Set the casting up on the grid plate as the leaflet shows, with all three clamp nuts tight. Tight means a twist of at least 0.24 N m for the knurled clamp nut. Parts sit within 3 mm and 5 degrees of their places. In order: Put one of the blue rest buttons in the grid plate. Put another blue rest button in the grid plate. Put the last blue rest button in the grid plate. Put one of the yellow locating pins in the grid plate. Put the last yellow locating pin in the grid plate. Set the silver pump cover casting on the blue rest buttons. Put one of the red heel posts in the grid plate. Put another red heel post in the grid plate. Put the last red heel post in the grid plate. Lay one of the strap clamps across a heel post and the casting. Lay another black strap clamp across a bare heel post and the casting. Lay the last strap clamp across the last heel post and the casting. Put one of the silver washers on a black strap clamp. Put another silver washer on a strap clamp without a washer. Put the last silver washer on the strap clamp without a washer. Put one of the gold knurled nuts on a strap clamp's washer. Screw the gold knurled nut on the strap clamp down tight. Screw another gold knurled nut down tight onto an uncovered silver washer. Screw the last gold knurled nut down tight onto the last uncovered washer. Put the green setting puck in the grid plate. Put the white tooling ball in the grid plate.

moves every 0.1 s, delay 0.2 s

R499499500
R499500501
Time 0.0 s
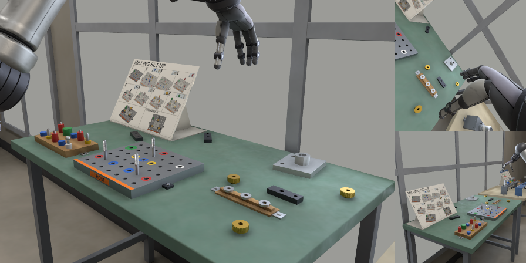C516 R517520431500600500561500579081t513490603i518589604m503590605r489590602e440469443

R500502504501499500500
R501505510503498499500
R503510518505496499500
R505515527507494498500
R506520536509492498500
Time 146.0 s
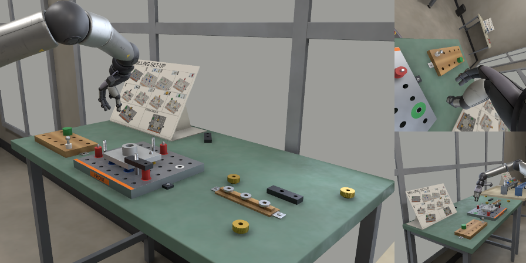C516 R432568540512597519415500552037t513515604i520564606m505564606r492533555e431502454

hold
hold
R499500500
B504496500
B511490500
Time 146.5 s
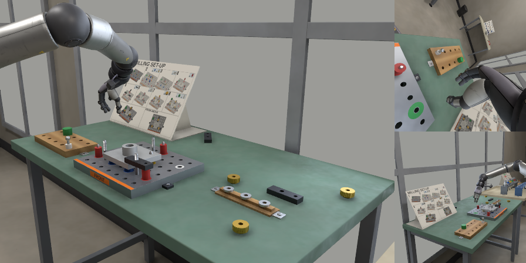C516 R432569541512597521414500552037t513515604i520564606m505564606r492533555e431503454

B519482500
B526474500
B533467500
B539461500
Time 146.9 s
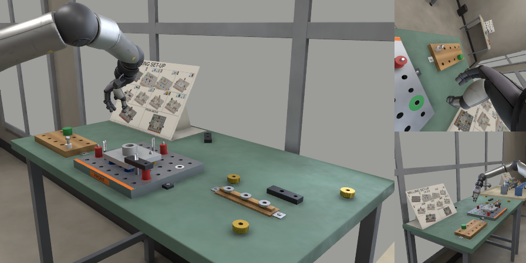C516 R440569543513597521414500552037t513515604i520564606m505564606r492533555e440503457

B544457500
B548453500
B550451501
B551450501
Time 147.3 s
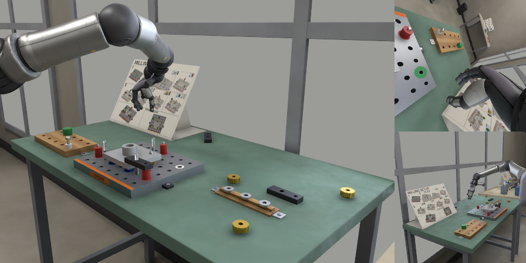C516 R468569551512597521414500552037t513515604i520564606m505564606r492533555e463503463

B551451500
B549452500
B546455500
B541459500
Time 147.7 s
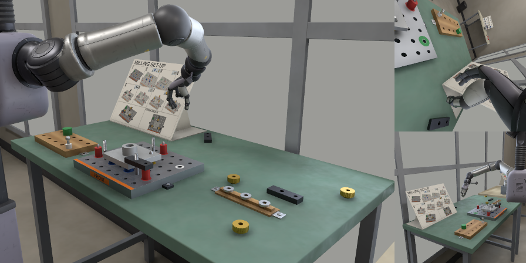C516 R493569558512597521414500552037t513515604i520564606m505564606r492533555e491503471

B536465500
B530471500
B523477500
B515485500
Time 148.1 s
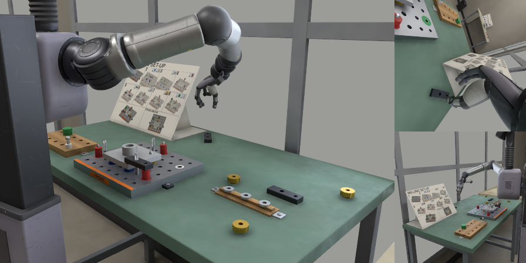C516 R513569563512597521414500551037t513515604i520564606m505564606r492533555e512503477

B507493500
hold
hold
hold
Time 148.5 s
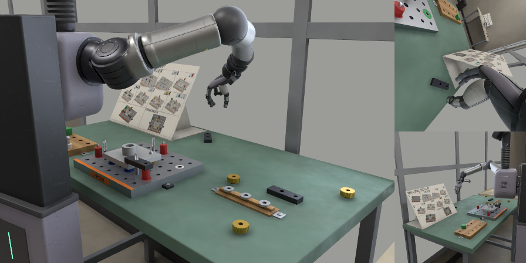C516 R519569565512597521414500551037t513515604i520564606m505564606r492533555e518503478

R500500500
hold
hold
hold
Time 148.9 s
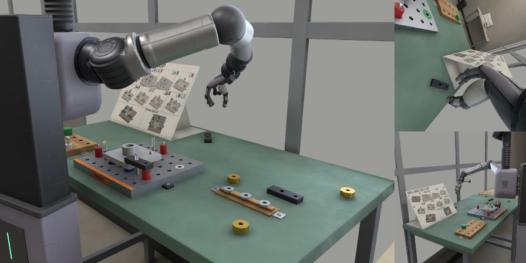C516 R519569565512597521414500551037t513515604i520564606m505564606r492533555e518503478

R495510507500493500500
R492522516500486500500
R487538526500476500500
R484549534500470499500
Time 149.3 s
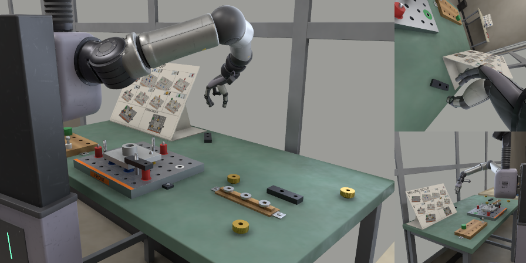C516 R518571566511597521412500547037t513515604i520564606m505564606r492533555e518504481

R482557537500467500500
R482559535500469500500
R484553527501476500500
R488543518501483500500
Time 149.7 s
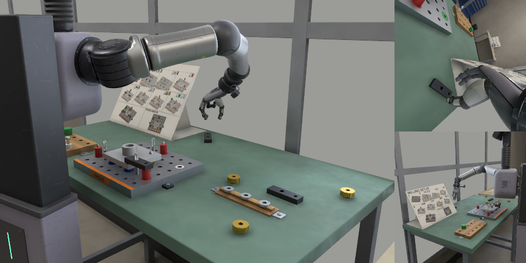C516 R513587577504597523401500516037t513515604i520564606m505564606r492533555e515515501

R492527509
R496514503
hold
R499501500
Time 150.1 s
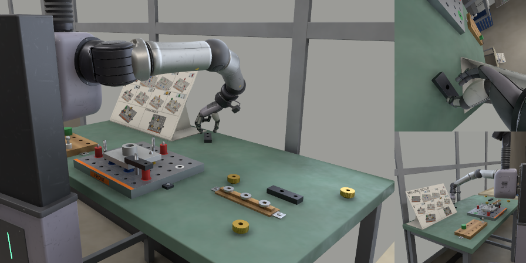C516 R510599581500597524400500501037t513515604i520564606m505564606r492533555e511524511

hold
hold
R499504500
R500509500t500501500i500499500m500498500
R500512500t500506499i500496499m500496499
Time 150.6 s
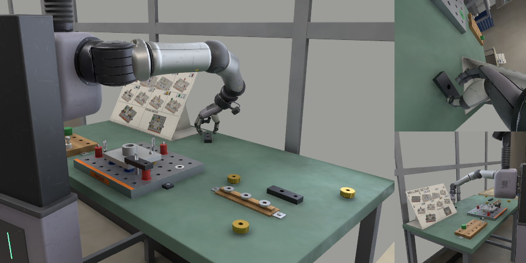C516 R510599582500597524400500501037t513515604i520564606m505564606r492533555e511524511

R500512501t500501500i500499500m500499500
Rt500501500i500499500
R499504500m500501500
hold
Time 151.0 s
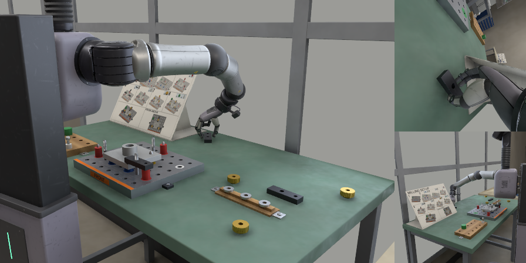C516 R511603582500597524400500501032t513517604i520562605m505562606r492533555e510527513

Rt500503500i500496500m500495500
Rt500505500i500495500
Ri500495500m500495500
Rt500504500i500494500m500499500
